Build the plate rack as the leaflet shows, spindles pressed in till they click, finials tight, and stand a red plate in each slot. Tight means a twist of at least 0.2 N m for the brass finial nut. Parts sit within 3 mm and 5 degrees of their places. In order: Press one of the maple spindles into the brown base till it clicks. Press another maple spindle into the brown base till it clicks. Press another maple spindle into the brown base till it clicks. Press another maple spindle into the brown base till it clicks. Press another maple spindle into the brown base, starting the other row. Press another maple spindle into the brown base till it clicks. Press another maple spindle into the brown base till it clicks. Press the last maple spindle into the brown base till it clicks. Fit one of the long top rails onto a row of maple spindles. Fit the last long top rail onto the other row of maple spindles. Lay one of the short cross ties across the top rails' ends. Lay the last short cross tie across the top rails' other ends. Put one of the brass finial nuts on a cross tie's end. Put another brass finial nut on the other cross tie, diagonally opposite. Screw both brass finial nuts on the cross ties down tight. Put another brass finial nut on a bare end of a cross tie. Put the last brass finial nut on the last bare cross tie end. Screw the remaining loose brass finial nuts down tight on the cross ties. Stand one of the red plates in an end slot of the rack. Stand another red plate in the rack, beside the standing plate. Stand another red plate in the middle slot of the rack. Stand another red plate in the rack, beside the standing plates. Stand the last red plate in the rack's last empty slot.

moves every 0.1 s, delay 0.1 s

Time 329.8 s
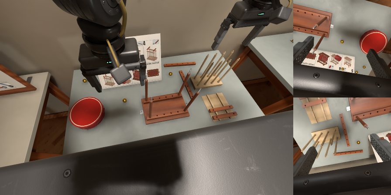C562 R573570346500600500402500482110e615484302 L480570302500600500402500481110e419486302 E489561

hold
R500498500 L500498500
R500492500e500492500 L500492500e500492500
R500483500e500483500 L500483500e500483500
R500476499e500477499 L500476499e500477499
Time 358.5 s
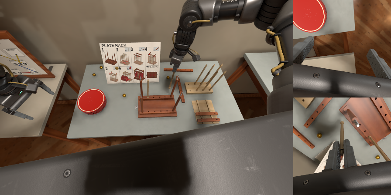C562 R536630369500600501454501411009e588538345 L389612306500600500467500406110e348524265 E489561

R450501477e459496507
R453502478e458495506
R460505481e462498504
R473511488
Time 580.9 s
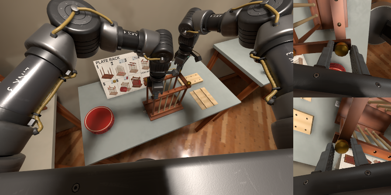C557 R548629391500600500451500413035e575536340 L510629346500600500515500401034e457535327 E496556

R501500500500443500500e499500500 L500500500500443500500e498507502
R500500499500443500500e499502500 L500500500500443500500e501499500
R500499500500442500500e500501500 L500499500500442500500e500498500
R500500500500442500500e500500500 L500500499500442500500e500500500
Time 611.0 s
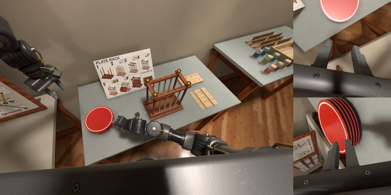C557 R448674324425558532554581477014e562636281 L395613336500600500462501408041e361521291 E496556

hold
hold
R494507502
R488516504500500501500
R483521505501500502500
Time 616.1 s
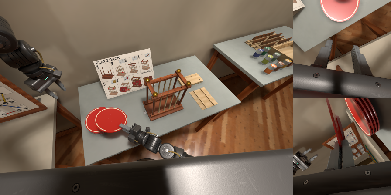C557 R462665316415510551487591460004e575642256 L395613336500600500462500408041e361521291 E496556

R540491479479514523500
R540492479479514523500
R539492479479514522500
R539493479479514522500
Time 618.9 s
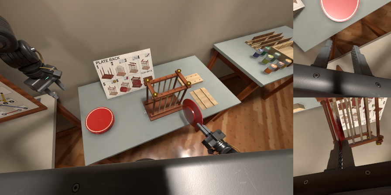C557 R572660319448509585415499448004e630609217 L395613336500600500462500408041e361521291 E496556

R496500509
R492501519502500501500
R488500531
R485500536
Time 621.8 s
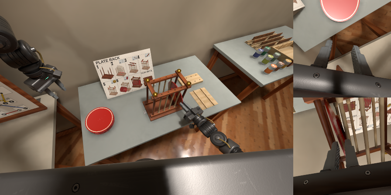C557 R557666355448509585415498448013e615628245 L395613336500600500462500408041e361521291 E496556

R486499463504496495500
R466499470505494492500
R451499475507492490500
R446499477507491489500
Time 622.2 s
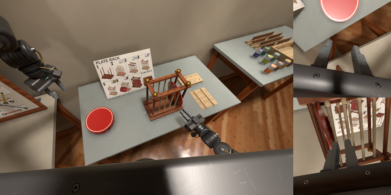C557 R552666341445508583417507445013e617625236 L395613336500600501462501408041e361521291 E496556

R445499477507491489500
R445499476508491489500
R444499476508491489500
R445499477508491488500
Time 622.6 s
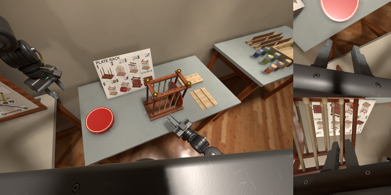C557 R530666331437509577427525437013e611629235 L395613336500600500462500408041e361521291 E496556

R443500480509489486500
R442502484510487483500
R443504489512485481500
R442507492514483478500e479510533
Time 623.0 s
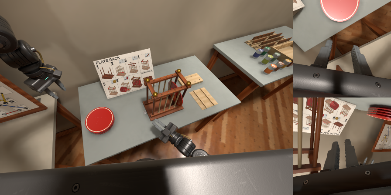C557 R507666323428513568444547432013e603634238 L395613336500600500462501408041e361521291 E496556

R445509496515482477500e478508539
R448510499515482476500
R450510501515482476500
R450510502515481476500
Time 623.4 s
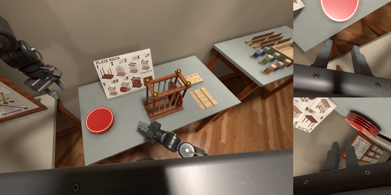C557 R484669321419525553480573435013e593638253 L395614336500600500462501408041e361521291 E496556

R450510502515481476500
R452510502515482475500
R453510502515482476500
R455510503514483477500
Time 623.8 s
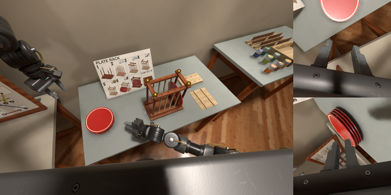C557 R463674322419543540523586454013e579639270 L395614336500600500462501408041e361521291 E496556

R465508503512486482500
R476505502508490487500
R489503500504495493500
hold
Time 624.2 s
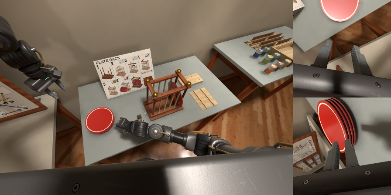C557 R449677323425557533552582476013e564636282 L396614336500600500462501408041e361521291 E496556

hold
hold
hold
hold
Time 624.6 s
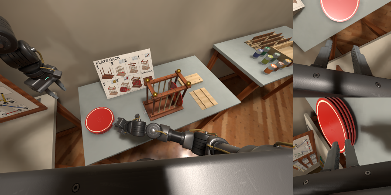C557 R447677323426559532554581478013e562636283 L395613336500600500462501408041e361521291 E496556

hold
R500500500
hold
hold
R494507503500500501500
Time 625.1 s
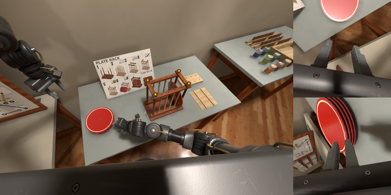C557 R447677323426559532554581477013e562636283 L395614336500600500462501408041e361521291 E496556

R487515506500500502500
R482521508500500502500
R482521508501501502500
R485515507
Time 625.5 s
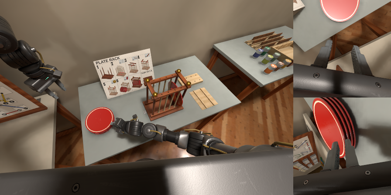C557 R442684325424557532552582477013e557635283 L395614336500600500462501408041e361521291 E496556

R490509504500500500487
R495503502
R499501501
hold
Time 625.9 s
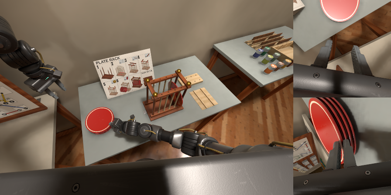C557 R438687327424556533552583478006e550634284 L395614336500600500462501408041e361521291 E496556

R501500500
R507499497
R514498494
R518497492
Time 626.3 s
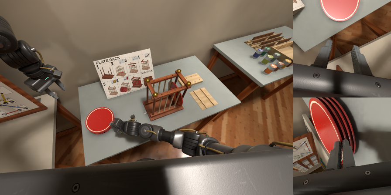C557 R440687326424556533551583478005e552635284 L395614336500600500462501408041e361521291 E496556

R517497493500500500517
R511498495
R504500498
hold
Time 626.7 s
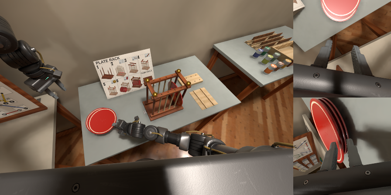C557 R445686324424556533551583478022e558636282 L395613336500600500462501408041e361521291 E496556

R498500501500500501500
R497499501502500505500
R495499502505500510500
R492499503507500517500
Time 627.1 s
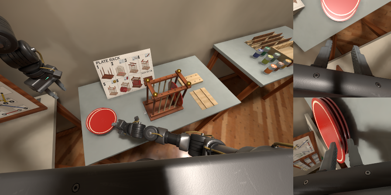C557 R445686324422552534548585479022e559636281 L395614336500600500462501408041e361521291 E496556

R489499505509500521500
R490499505508500518500
R493499503506500513478
R497500501504500507500
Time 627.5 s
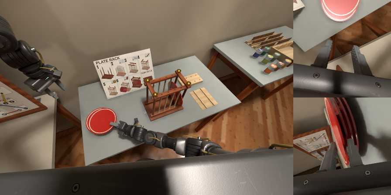C557 R440685326412527538525596489022e554637278 L395614336500600500462501408041e361521291 E496556

hold
R500499500500501501500
hold
hold
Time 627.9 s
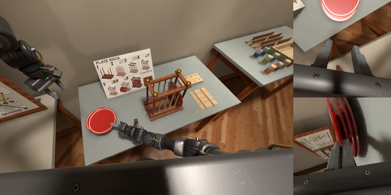C557 R440686326411523539521597491004e552637276 L395614336500600500462500408041e361521291 E496556

hold
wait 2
R501498500
hold
hold
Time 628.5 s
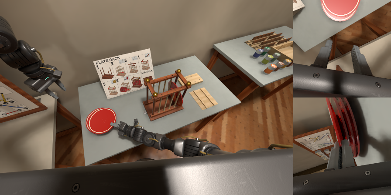C557 R440686326411523539521597490004e552637276 L395614336500600500462501408041e361521291 E496556

R500498500
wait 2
R505488498
R511477495500500502500
R521466490496502506500
R530461485492505511500
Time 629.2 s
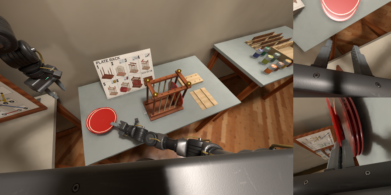C557 R442681326411524539522597490004e557638276 L396614336500600500462500408041e361521291 E496556

R537467481486510516500
R539477479482513521500
R540485477479514523500
R540487478479514523500
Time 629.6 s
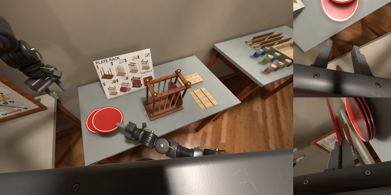C557 R456669319413515546500595470004e572641263 L395614336500600500462500408041e361521291 E496556

R540489479479514523500
R540490479479514524500
R540490479479514523500
R540491479479514523500
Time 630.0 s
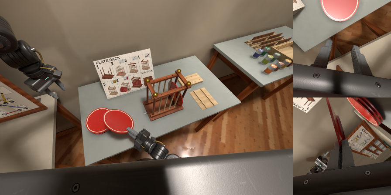C557 R472664310421505561464577447004e582641241 L395614336500600500462500408041e361521291 E496556

R540491479479514523500
R541491479479514523500e514486454
R544492480479514523500
R549493482480514522500
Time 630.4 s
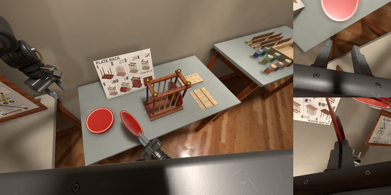C557 R489661302433503574433542438004e588636221 L395614336500600500462501408041e361521291 E496556

R554494488482512520500
R557496496486510516500
R557498505491506511500
R557501513496504506500
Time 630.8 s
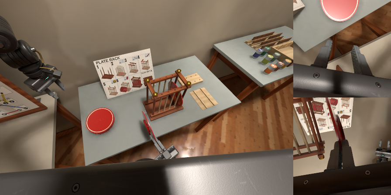C557 R511658297446508584417505445004e598628207 L395613336500600500462501408041e361521291 E496556

R555502519499502503500
R554502521
R554502521
R554502521
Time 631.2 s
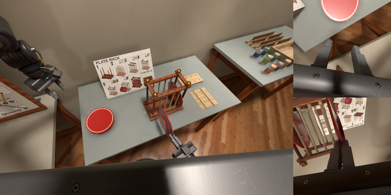C557 R533659303448510585415498448004e613620210 L395613336500600500462500408041e361521291 E496556

R554502521
R550502520
R540502516
R527500511e513491511
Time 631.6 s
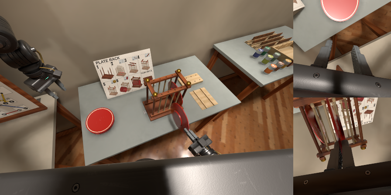C557 R555660312448510585415498448004e625613216 L395613336500600500462500408041e361521291 E496556

R513499505
R504499501
hold
hold
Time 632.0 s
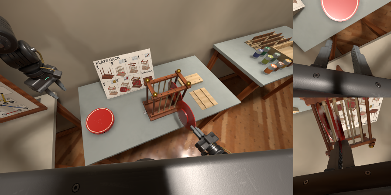C557 R562661315448510585414498448004e629611219 L395614336500600500462500408041e361521291 E496556

R500499500502500501500
hold
hold
hold
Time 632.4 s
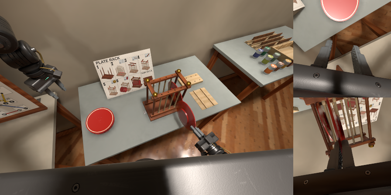C557 R563661315448509585414498448004e629611219 L395614336500600500462500408041e361521291 E496556

hold
hold
R499499499
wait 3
R497499509
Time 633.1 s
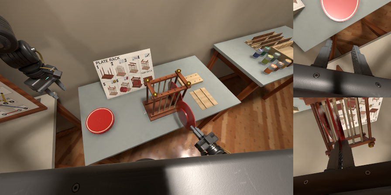C557 R562661315448509585414498448004e629611219 L395614336500600500462500408041e361521291 E496556

R493498520
R488498532502499501500
R485498537
R485498539
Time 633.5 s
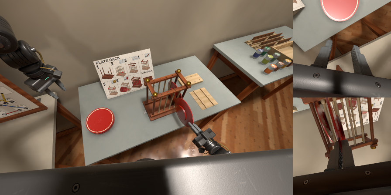C557 R560661322448508585415498448004e627615224 L395614336500600500462501408041e361521291 E496556

R485498538
R485498538501500500500
R485499537
R486500535
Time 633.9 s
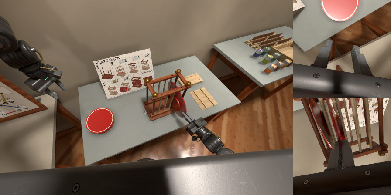C557 R553661338447508585415498447004e622622234 L395614336500600500462500408041e361521291 E496556

R486501532
R489503526
R492506519
R493507514
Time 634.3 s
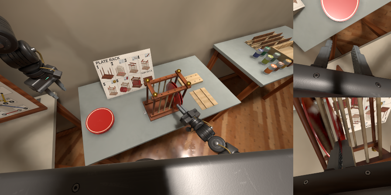C557 R548662351447508585415498447004e615627244 L395614336500600500462500408041e361521291 E496556

R494507511
R496506507
R498505503
hold
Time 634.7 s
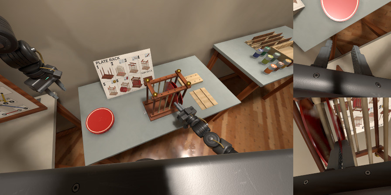C557 R545665356447508585415498447004e611630249 L395614336500600500462500408041e361521291 E496556

hold
R500501500
hold
hold
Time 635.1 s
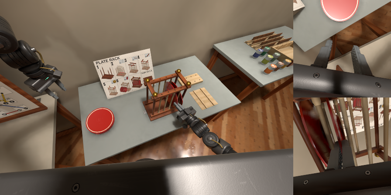C557 R545666356447507585415499447004e611630249 L395614336500600500462501408041e361521291 E496556

R500502500498500499510
hold
hold
hold
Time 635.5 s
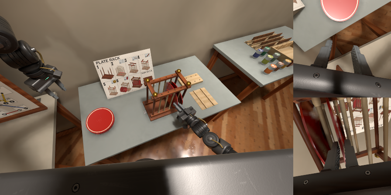C557 R545666356447508585415499447014e611630249 L395614336500600500462501408041e361521291 E496556

R503500495500500500500
R507499484
R509500471
R509499462501499499500
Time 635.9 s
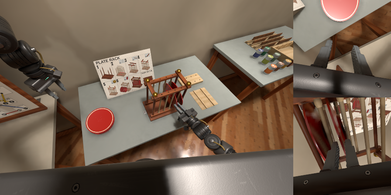C557 R547666352448509585415499447014e612629246 L395614336500600500462500408041e361521291 E496556

R496499460503497496500
R476499466506494492500
R456500472508491489500e495504498
R447499475509490487500
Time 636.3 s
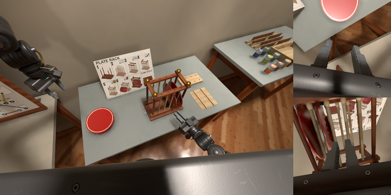C557 R542666338443508582418508443014e615627238 L395613336500600501462501408041e361521291 E496556

R444499476509489486500
R445499475509489486500
R444500476510488485500
R444502480511487483500
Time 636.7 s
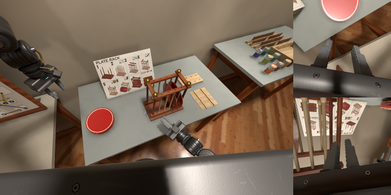C557 R519665327433510574432531434014e611630238 L395613336500600500462500408041e361521291 E496556

R441505485513485481500
R442508489514484479500
R443510493515482477500
R446511497515481476500
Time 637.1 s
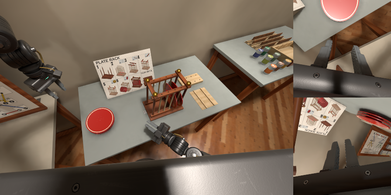C557 R496668321423518561459560431014e602635245 L395613336500600500462501408041e361521291 E496556

R448511501515481475500
R449512502516482475500
R450513502516482475500
R451513502515482476500e463498545
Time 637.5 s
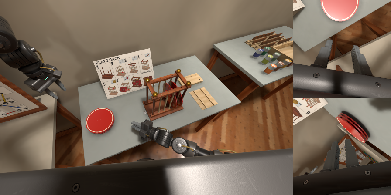C557 R474673321418534546501582443014e590638261 L395613336500600500462500408041e361521291 E496556

R452512503515482476500
R453513503515482476500
R459511502513484479500
R470507502510488484500
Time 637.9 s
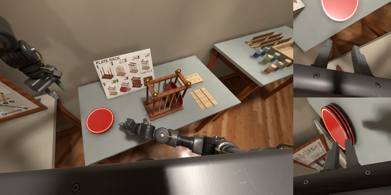C557 R454678322422552535541585467014e573637279 L395614336500600500462501408041e361521291 E496556

R482504501506493490500
R493502499
R499500500500499499500
hold
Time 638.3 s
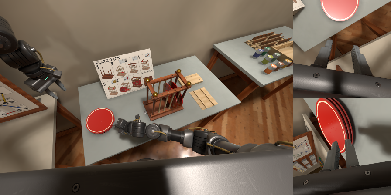C557 R448680323426559532554581477014e563635286 L395614336500600500462501408041e361521291 E496556

hold
R494508502500500501500
R487515505500500502500
R482520507501500502500 L500500500
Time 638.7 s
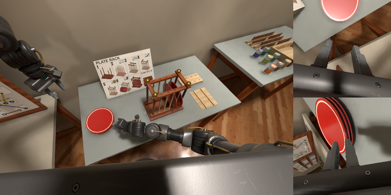C557 R446682324425558532554581477014e561634286 L395614336500600500462501408041e361521291 E496556

R482519509501501502500
R485515507
R490509505500500501486
R495504502
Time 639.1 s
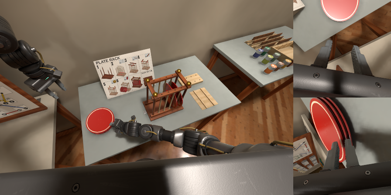C557 R439689327424556533551583478014e552634286 L395614336500600500462501408041e361521291 E496556

hold
hold
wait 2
R502500499
R508499497
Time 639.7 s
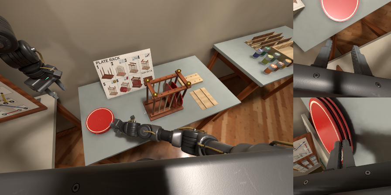C557 R438690327424556533551583478005e550634286 L395614336500600500462501408041e361521291 E496556

R514498494
R518497492
R516497492500500500517
R510498496
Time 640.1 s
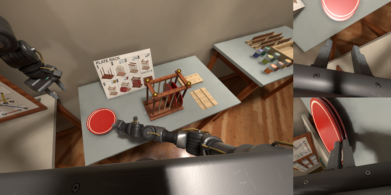C557 R444689325424555533551583478005e556635285 L395614336500600500462501408041e361521291 E496556

R504500499
hold
R499500500500500501500
R497499501502500505500
